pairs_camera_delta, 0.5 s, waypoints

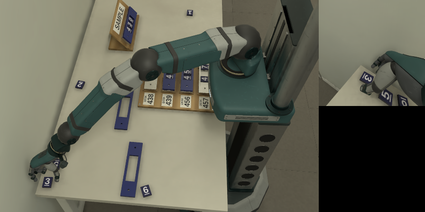R -415 266 1251, 0 81 58, -100 -1 1, 42, tips 15 8 124, 15 86 126, 6 44 74. Base. Camera 1989, 0 -58 -81

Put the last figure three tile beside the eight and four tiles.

position x=-1 y=+10 z=+14 rotation rx=-0.6 ry=+0.1 rz=+0.6 grip=-18 thumb thumb_x=+0 thumb_y=+12 thumb_z=+0 index index_x=+0 index_y=-12 index_z=+0 middle middle_x=+0 middle_y=+0 middle_z=-1 | base forward=+0 left=+0 turn_left=+0.0
